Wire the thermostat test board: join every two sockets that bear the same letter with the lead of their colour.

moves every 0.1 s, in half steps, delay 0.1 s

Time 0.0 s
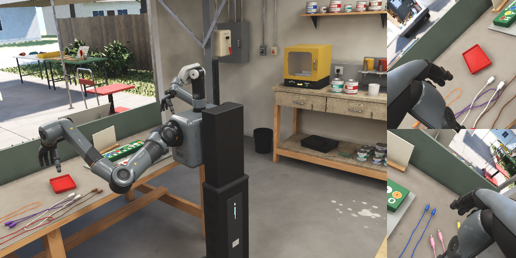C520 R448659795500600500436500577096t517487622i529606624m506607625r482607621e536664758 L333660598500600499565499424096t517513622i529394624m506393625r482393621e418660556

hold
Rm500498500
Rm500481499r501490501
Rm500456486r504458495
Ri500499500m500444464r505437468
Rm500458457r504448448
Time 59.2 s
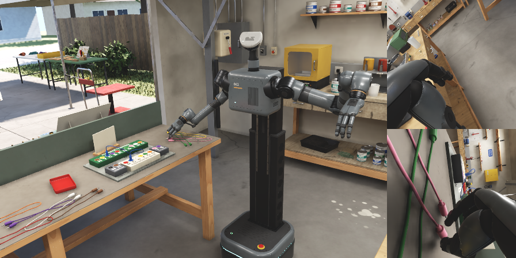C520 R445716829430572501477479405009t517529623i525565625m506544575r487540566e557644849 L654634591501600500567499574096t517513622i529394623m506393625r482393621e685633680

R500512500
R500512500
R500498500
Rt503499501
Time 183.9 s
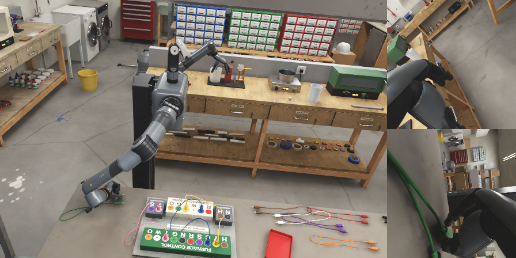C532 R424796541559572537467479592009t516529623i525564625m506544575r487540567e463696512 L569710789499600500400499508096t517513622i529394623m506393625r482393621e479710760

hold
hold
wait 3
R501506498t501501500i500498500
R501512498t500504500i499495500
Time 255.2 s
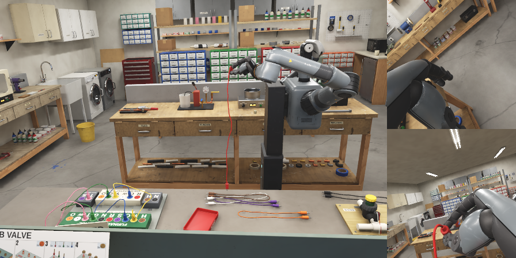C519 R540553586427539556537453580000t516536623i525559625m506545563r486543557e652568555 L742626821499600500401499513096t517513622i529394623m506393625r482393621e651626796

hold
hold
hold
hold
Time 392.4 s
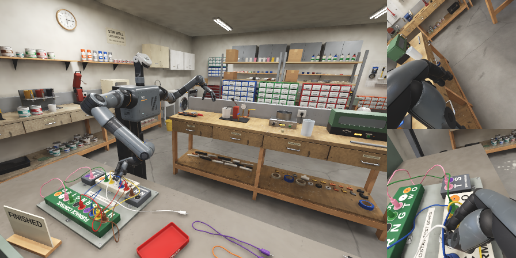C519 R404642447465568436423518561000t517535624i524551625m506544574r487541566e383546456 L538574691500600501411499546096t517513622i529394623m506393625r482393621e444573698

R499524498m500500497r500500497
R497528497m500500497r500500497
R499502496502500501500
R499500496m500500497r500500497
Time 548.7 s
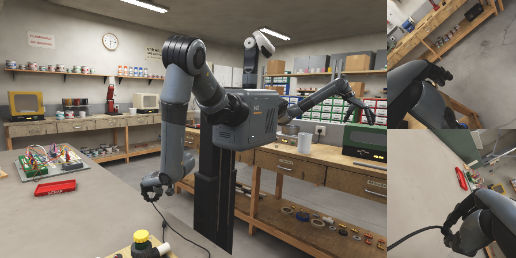C510 R461602445497593536406486530000t514536623i525559625m506545564r487542557e492480395 L723539547500600501432499573096t517513622i529394623m506393625r482393621e637539586

R403454521457544509500
R407456521459544513500
R413460518461540515500e497514492
R427466515467534514500e499526482
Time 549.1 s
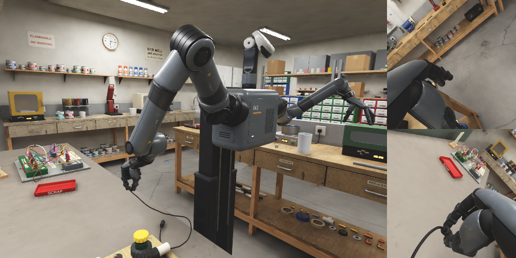C510 R440593449497600505422494563000t514536623i525559625m506545563r487542557e498475396 L723539548500600501432499573096t517513622i529394623m506393625r482393621e637539586

R443472512475528512500e491518491
R456478507481520509500
R468486506486514507500t505512497i499486495r500501499
R482492503494508504500t505507498i499490496
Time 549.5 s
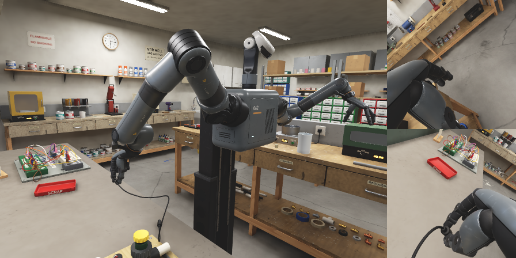C510 R428587450488599489436501577000t514536623i525559625m506545563r487542557e496479395 L723539547500600501432499573096t517513622i529394623m506393625r482393621e637539586

hold
Rt504509498
Ri499491497
hold
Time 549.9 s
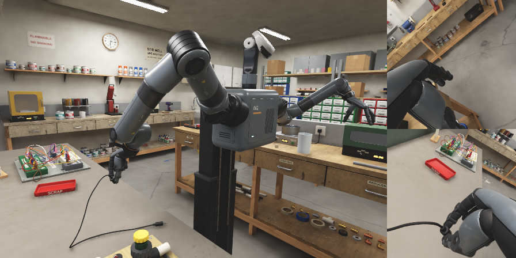C510 R427587451487598488438502578001t516534623i525559625m506545563r486543556e495479394 L723539547500600501432499573096t517513622i529394623m506393625r482393621e637539586

hold
hold
B497500500
Rt501509497 B491500500
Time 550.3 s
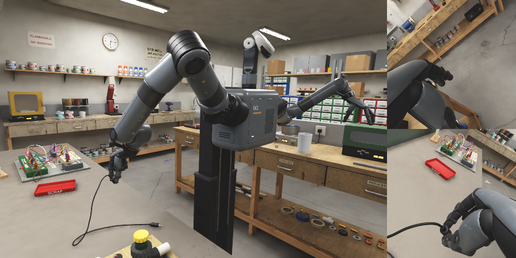C510 R427587451487598488438501578001t516535624i525559625m506545563r486543556e495479394 L723539548500600501432499573096t517513622i529394623m506393625r482393621e637539586

R498500502498500500500 B483500500
B474500500
B465500500
B458500500
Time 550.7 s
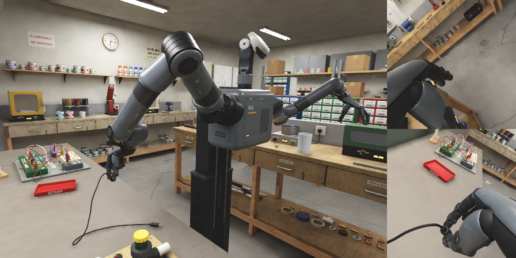C510 R421586457487598487438502578001t515535623i525559625m506545563r486543556e490479400 L718539553500600501432499573096t517513622i529394623m506393625r482393621e632539591

B452500500
B446500500
R500500500 B440500501
B436500501
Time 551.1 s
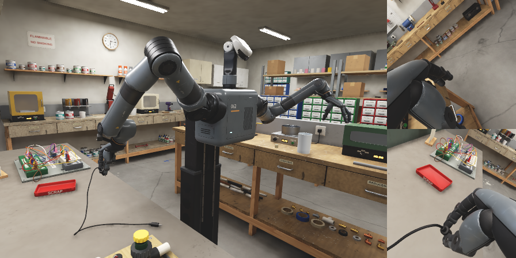C510 R407586472487598487438502578001t515535623i525559625m506545563r486543556e476479415 L703539569500600501432499573096t517513622i529394623m506393625r482393621e619539606

B433500500
B430500500
B429500500
B429500501
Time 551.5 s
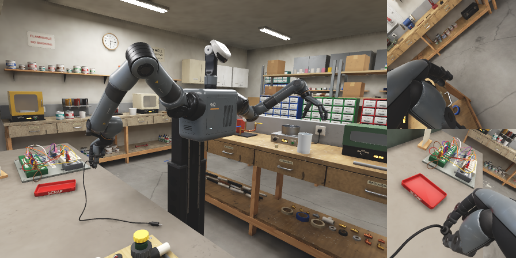C510 R386587494487598487438502578001t515535623i525559625m506545563r486543556e457479436 L682539591500600501432499573096t517513622i529394623m506393625r482393621e599539627

B429500500
B430500500
B433500500
B438500501
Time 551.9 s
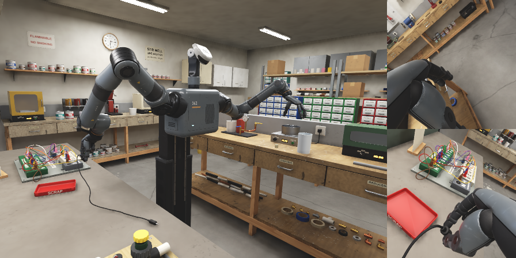C510 R366587516487598487438502578001t515535623i525559625m506545563r486543556e436479458 L662539614500600501432499573096t517513622i529394623m506393625r482393621e578539649

B442500501
B447500500
B454500500
B461500500
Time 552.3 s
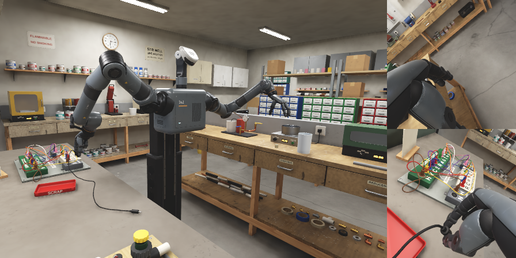C510 R349587534487598487437502578001t515535623i525559625m506545563r486543556e419479477 L645539632500600501431500573096t517513622i529394623m506393625r482393621e560539668

B468500500
B476500500
B485500500
B493500500
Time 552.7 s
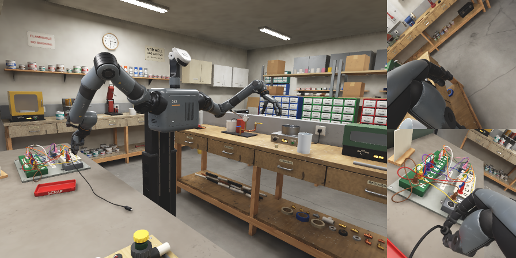C510 R340587544487598487437502578001t515535623i525559625m506545563r486543556e409479487 L636539642500600501431500573096t517513622i529394623m506393625r482393621e551539679

hold
hold
hold
hold
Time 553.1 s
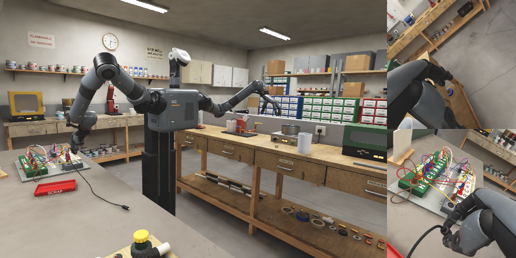C510 R340587544487598487437502578001t515535623i525559625m506545563r486543556e408479488 L636539641500600501431499573096t517513622i529394623m506393625r482393621e549539680

hold
R492502523492510505500
R483506545485522513500
R467510571478532522500t502510497i499490497e431528519
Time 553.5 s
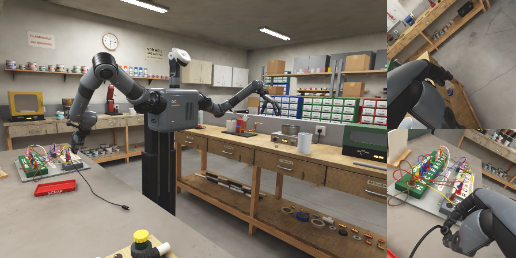C510 R339587547483597484442503581001t515535623i525559625m506545563r486543556e406478489 L636539642500600501431499573096t517513622i529394623m506393625r482393621e549539680

R455508592472540528500r500500501e418544524
R451508598470544532500t502512496i499488496
R451510598473544538500t503514496i499486495
R453516594475544540500t504515495i499485494
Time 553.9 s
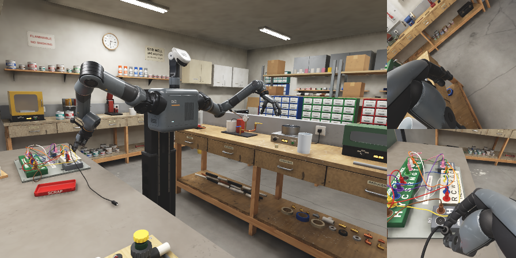C510 R328589565457587475466511594000t514535623i525559626m506545563r486543557e390487494 L636539642500600501431499573096t517513622i529394623m506393625r482393621e549539680

R456526585479542540500t504517494i498483493
R470550560486532527500t504518493i498481492
R484570531491518515500
R495568508t506518494
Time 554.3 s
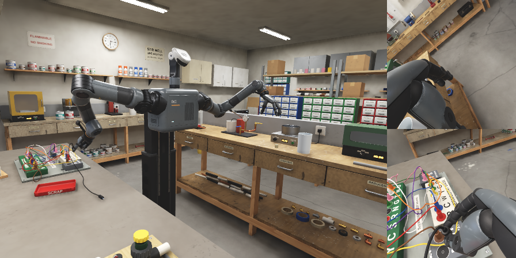C510 R320596581433571479488517598000t513537622i525559625m506545563r486543557e375500503 L636539642500600501431499573096t517513622i529394623m506393625r482393621e549539680

R500552500t506517494
R502528498t506514495i498484493
Rt505509497i499489496r500500499
Rt505508498i499491497
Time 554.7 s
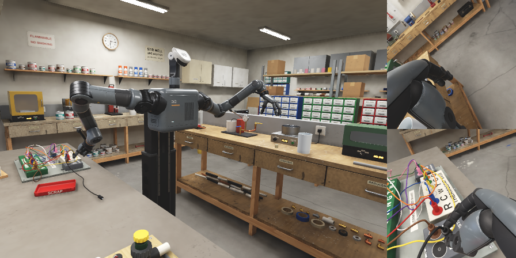C510 R319605581431570480489518598000t513536623i525559625m506545563r486543557e371507507 L636539642500600501431499573096t517513622i529394623m506393625r482393621e549539680

hold
hold
hold
R498500498
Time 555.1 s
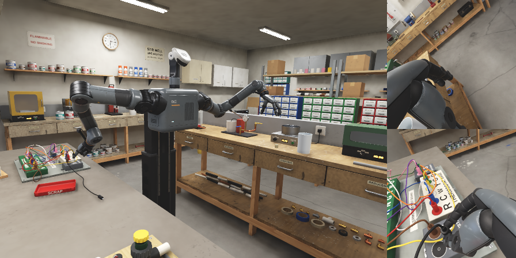C510 R319605581431570480489518598001t515535623i525559626m506545563r486543556e371507507 L636539642500600501431499573096t517513622i529394623m506393625r482393621e549539680

R496502496498500500500
R493502492496500498500
R493502492496500498500
R491502493496500498500
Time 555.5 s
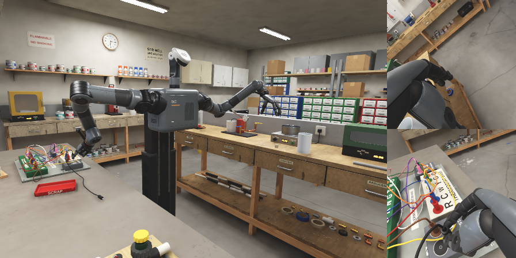C510 R318605580432570478490520597001t515535623i525559626m506545563r486543556e371507507 L636539642500600501431499573096t517513622i529394623m506393625r482393621e549539680

R493504492496500498500
R494504494496500498500
R494504494496500498500
R493502492494500498500
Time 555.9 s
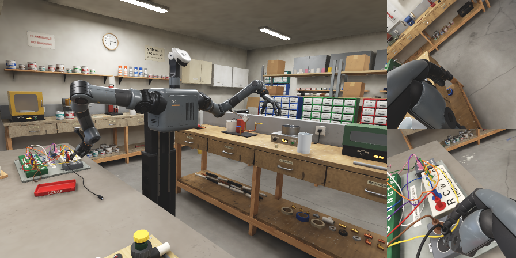C510 R317606579432570476490523597001t515535623i525559626m506545563r486543556e371507507 L636539642500600501431499573096t517513622i529394623m506393625r482393621e549539680

R493502492
R493502492496500498500
R493504492496500498500
R491502493496500498500
